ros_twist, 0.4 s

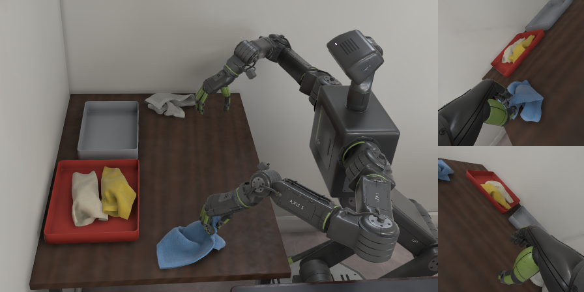R 415 -243 965, 1 -1 -100, 98 22 1, 69, tips 15 5 124, 21 89 125, 4 89 126, -13 90 121, -27 91 108. L 456 260 896, 8 -3 -100, -94 34 -8, 1, tips 17 -44 122, 20 -61 126, 3 -59 125, -13 -53 122, -27 -55 109. Base. Camera 633 1393 1935, -12 -82 -56, -99 11 6

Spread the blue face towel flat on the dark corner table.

right_twist: {linear: {x: 0.000, y: 0.000, z: 0.000}, angular: {x: 0.00, y: 0.00, z: 0.00}}
right_gripper: {position: 0.069}
right_thumb: {thumb_x: 0.000, thumb_y: 0.000, thumb_z: 0.000}
right_index: {index_x: 0.000, index_y: 0.000, index_z: 0.000}
right_middle: {middle_x: 0.000, middle_y: 0.000, middle_z: 0.000}
right_ring: {ring_x: 0.000, ring_y: 0.000, ring_z: 0.000}
right_little: {little_x: 0.000, little_y: 0.000, little_z: 0.000}
left_twist: {linear: {x: 0.004, y: -0.003, z: 0.020}, angular: {x: -0.01, y: -0.02, z: -0.02}}
left_gripper: {position: 0.000}
left_thumb: {thumb_x: 0.000, thumb_y: 0.000, thumb_z: 0.000}
left_index: {index_x: 0.000, index_y: 0.000, index_z: 0.000}
left_middle: {middle_x: 0.000, middle_y: 0.000, middle_z: 0.000}
left_ring: {ring_x: 0.000, ring_y: 0.000, ring_z: 0.000}
left_little: {little_x: 0.000, little_y: 0.000, little_z: 0.000}
cmd_vel: {linear: {x: 0.000, y: 0.000}, angular: {z: 0.000}}
